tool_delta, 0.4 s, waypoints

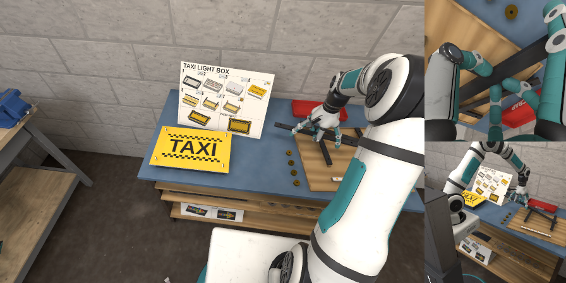R 424 667 537, 0 100 0, 34 0 94, 21, tips 0 -19 132, 89 -29 145, 10 15 132, -10 15 132, -89 -29 145. Base. Head 8 53. Camera 796, 0 80 60, 100 0 0

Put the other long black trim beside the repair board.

R403557512500500506485t500504497i501500500m500495497r501494497l500500500 B500500500 E500500
